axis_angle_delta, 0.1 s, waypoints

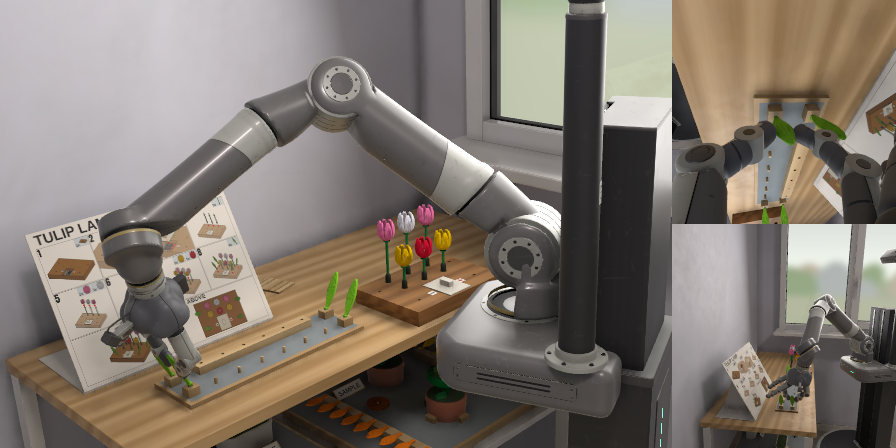R 584 270 885, 10 -35 -93, 94 -26 20, 16, tips 0 -20 176, 30 116 165, 0 19 178, -30 117 163. Base. Camera -342 1381 1608, 45 -83 -33, -89 -46 -6

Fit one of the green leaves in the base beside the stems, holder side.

position: -1.3 -5.0 2.9; rotation: -0.63 -0.02 -0.78 0.7; gripper: 0.1; thumb: 0.0 0.8 -0.3; index: 0.0 -0.7 0.5; middle: 0.0 -1.1 -0.4; ring: 0.0 -1.3 0.8
base: 0.0 0.0 0.0
